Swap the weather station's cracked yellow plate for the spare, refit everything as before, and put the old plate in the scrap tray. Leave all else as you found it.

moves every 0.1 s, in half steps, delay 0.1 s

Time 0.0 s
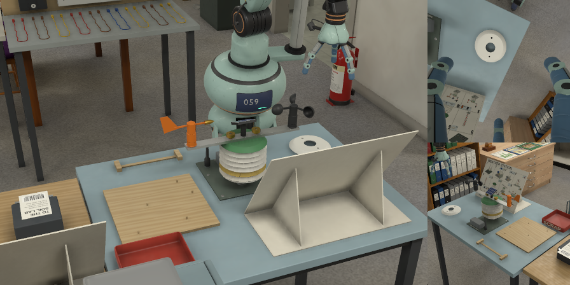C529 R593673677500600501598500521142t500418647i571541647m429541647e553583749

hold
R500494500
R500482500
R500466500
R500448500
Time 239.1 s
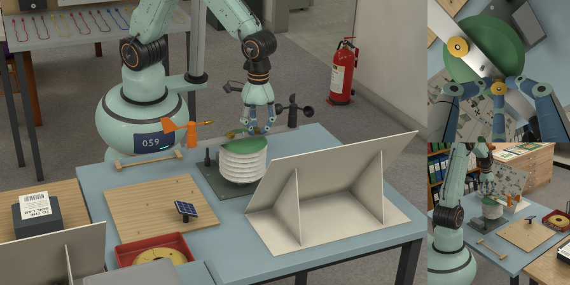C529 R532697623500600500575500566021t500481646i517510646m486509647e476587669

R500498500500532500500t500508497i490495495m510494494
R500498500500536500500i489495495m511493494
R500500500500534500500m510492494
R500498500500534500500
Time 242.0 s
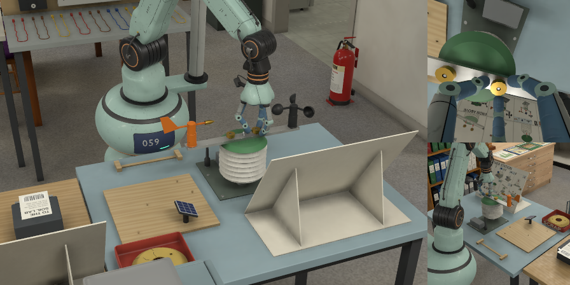C529 R532697623500600500598500519032t500476647i521512647m479512646e476587669

R500500500498424501500
R500500500498442501500
R500500500500466500500
R500500500500484500500
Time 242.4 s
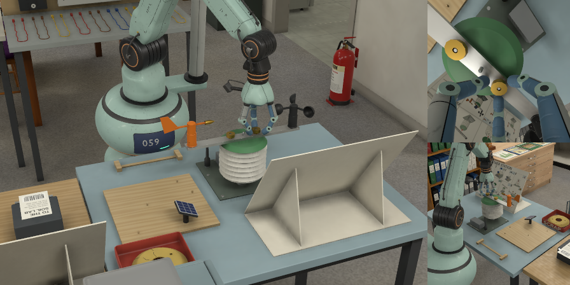C529 R532697623500600500578500563032t500476647i521512647m479512646e476587669

hold
hold
Rt500506500i495498500m505497500
Rt500511500m509495500
Rt500505500i495497500m504498500
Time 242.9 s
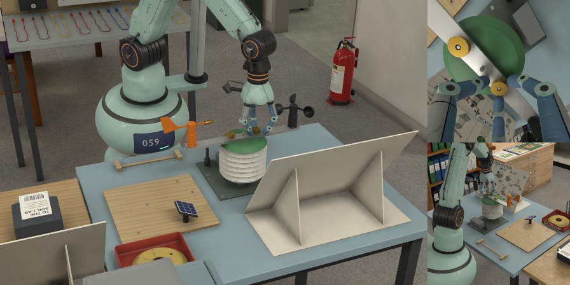C529 R532697623500600500575500566031t500477647i520511647m480512647e476587669

Rt500499500i495497500m505497500
Rt500504498i495497498m504498498
Rt500510496i490494494m510494495
R500500500500502500500t500512495i488493493m511494493
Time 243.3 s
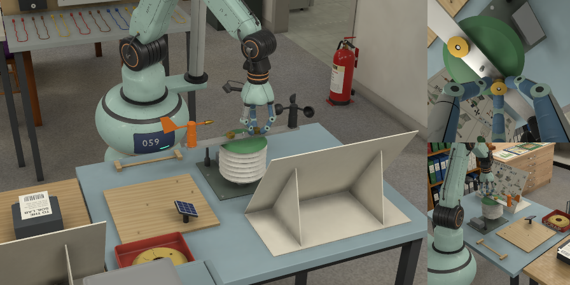C529 R532697623500600500575500566022t500481647i517510648m485508647e476587669

R500500500500516500500m511494494
R500500500500528500500
R500500500500534500500i488494494m510493494
R500498500500536500500i487495494
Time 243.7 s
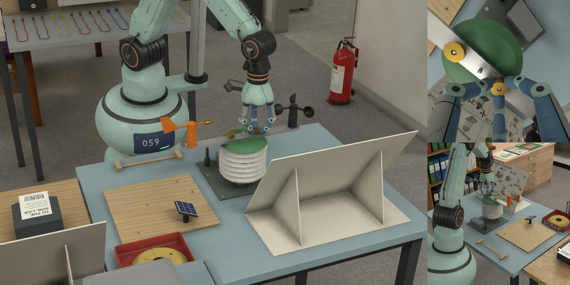C529 R532697623500600500584500555020t500482646i517508647m486509646e476587669

R500498500500534500500
R502500499502534499500t500510496i486496494m510490494
R502500499502536499500t500511495i484495492m511489493
R500498500500536500500t500513494i482495491m512488492
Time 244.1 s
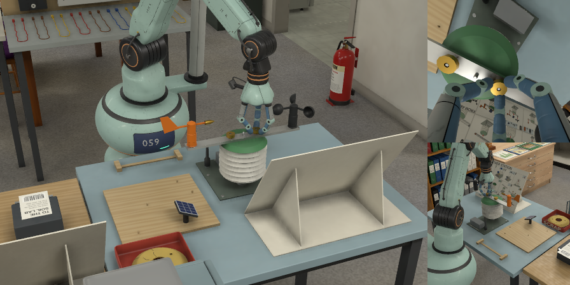C529 R532697623500600501595500531020t500482646i518508647m486510646e476587669

R500498500500534500500t500514494i481494491m513488492
R500500500500534500500t500512495i484496493m511489493
R500498500500536500500t500513494i482495492m512488492
R502498499500534500500i482495491m513487491
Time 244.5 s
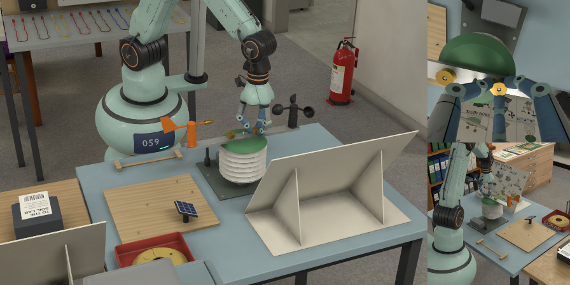C529 R532697623500600500600500505019t500483646i517508646m486509646e476587669

R502500499500520500500
hold
hold
R501498498499500498500
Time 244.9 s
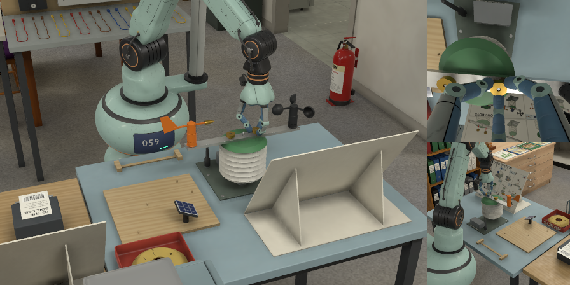C529 R532697623500600500600501492019t500482646i516509646m485508646e476587669

hold
hold
hold
hold
hold
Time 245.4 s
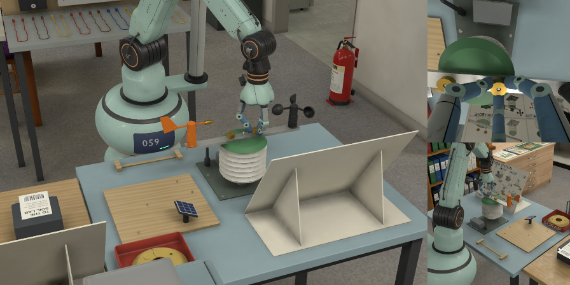C529 R532697623500600500600500492019t500482646i516509646m485508646e476587669

R502500499t500508496i489497495m508492495
Rt500501499i498499499m502499499
Rt500498500i502501500m499501500
R499496498t500497500i503502500m497502500
R499484498t500493500i506505500m493504500
R499470498501502502500t500480499i518512499m482510500
R494454487498516507500t500472500i524515500m475515500
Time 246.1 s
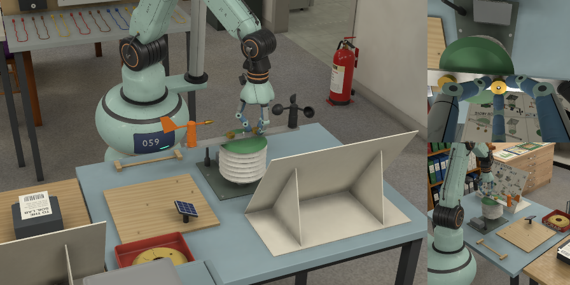C529 R532696623500600500600500492027t500478647i520510646m482510646e475587670

R487450468495534512500t500478500i519511500
R471472435490550515500i511506500
R455500407487560520500t500497500m495503500
R442530398483562521500
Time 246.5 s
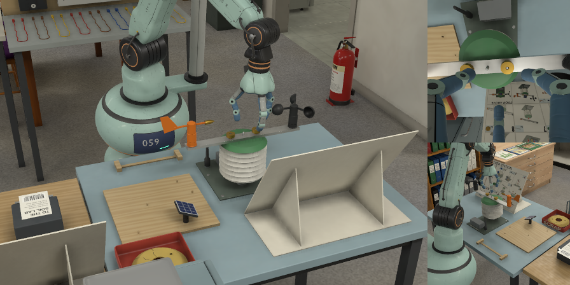C529 R529687615492600497595506469080t500451647i541524647m459524646e475587669

R432550401480560518500
R425564411480554516500
R419574419479550514500
R415578426477546513500
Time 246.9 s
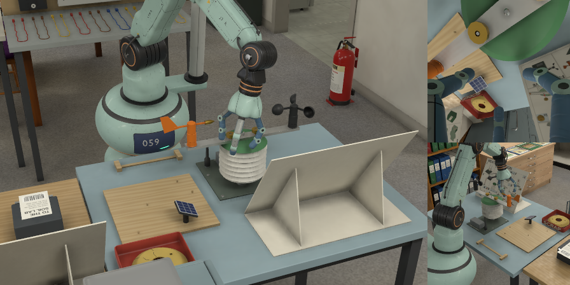C529 R514696593476597491570511430083t500451647i543524646m457525647e479595657

R414576433479540512500
R417568440482534509500
R426554450483526507500
R445536466489516505500
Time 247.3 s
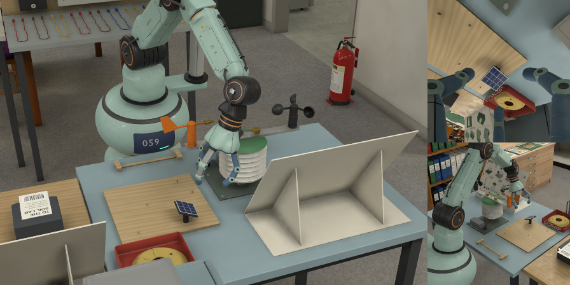C529 R496712578464593487544504410083t500451647i543524646m457525647e479604646

R465520479493508504500
R485508492
R495504497
hold
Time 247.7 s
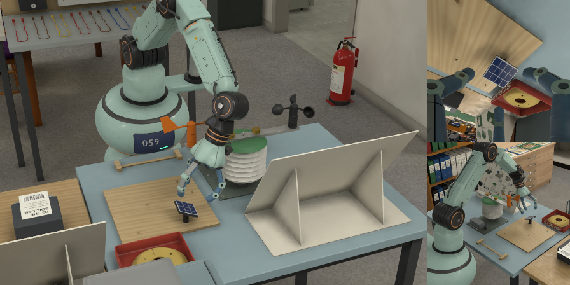C529 R487717573461591485537500407083t500451647i543524646m457525647e477607642

R500500500
R498502501499502498500
R497512497499504498500
R494524493500506500500
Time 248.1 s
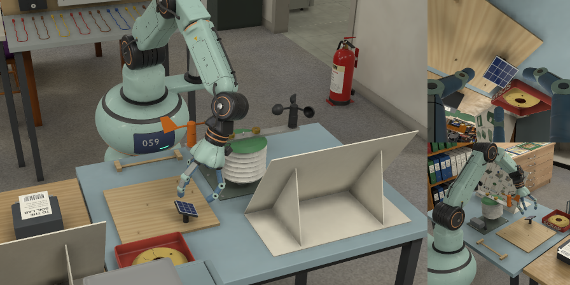C529 R487717573461591485536500407083t500451647i543524646m457525647e477607642

R489538491500510500500
R485546490500510500500
R485540492500506500500
R488530495
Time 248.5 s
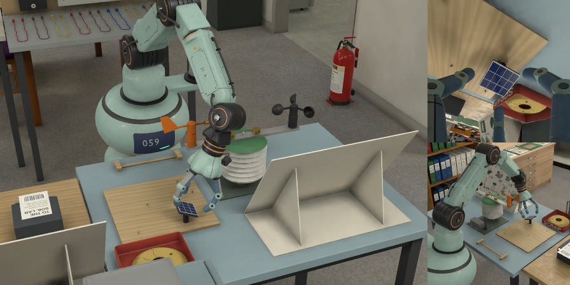C529 R485725571460591487530500405083t500451647i543524646m457525647e478612638

R493516498
hold
R500500500
hold
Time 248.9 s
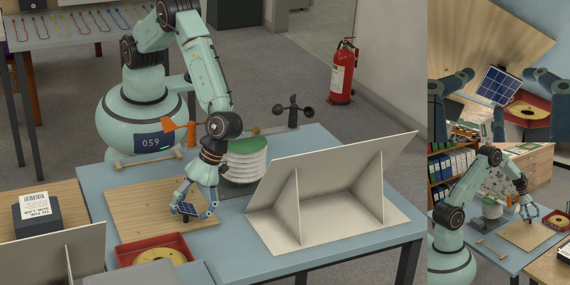C529 R483729570460591487529500404083t500451647i543524646m457525647e478615636

Rt500506500i495497500m505497500
Rt500512500i489494500m510494500
Rt500512500m510494500
Rt500512500i490494500m510494500
Rt500508500i496498500m504497500
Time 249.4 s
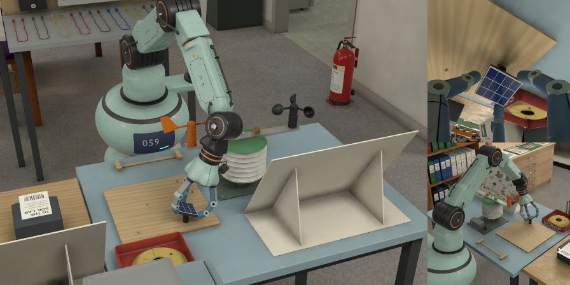C529 R483729570460591487529500404063t500462647i535520647m465520647e478615636

Rt500505498i492496498m508496498
Rt500512495i481490493m519489493
Rt500520492i471484487m529484487
R500498500i472485488
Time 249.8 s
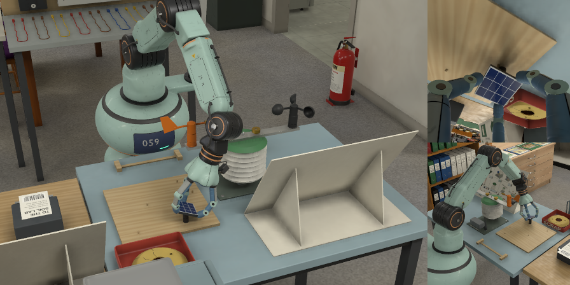C529 R483729570460591487529500404058t500465646i533518646m466518646e478615636

R500484500m528486489
R500466500
R506456500502492499500
R515448502505482496500m528487489
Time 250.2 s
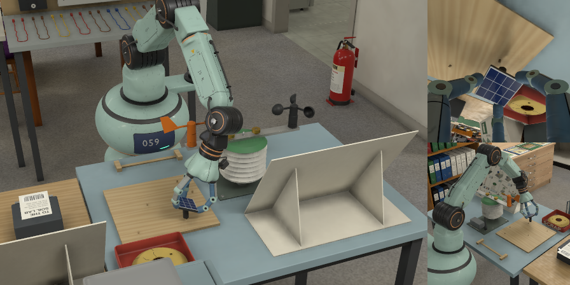C529 R483724570460591487530500405057t500466646i533518646m467518646e477613637

R533432505507474494500
R549414511507468494500
R560406522507464494500
R567406531507462494500
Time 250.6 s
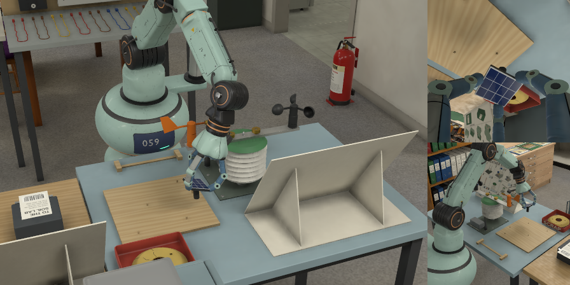C529 R492708572467593484550502413056t500466646i533517646m467518646e476604644

R570408541505460495500i472487489
R569412551504460493500
R568418564504456493500
R564426571503454495500
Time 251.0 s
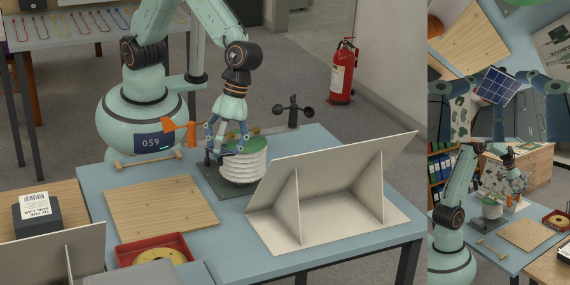C529 R507688582478595478574502433056t500466646i533518646m467518646e474593657

R561436584501448496500
R553450593499444496500
R542466598497440497500i471488489m528487489
R532484597495438497500
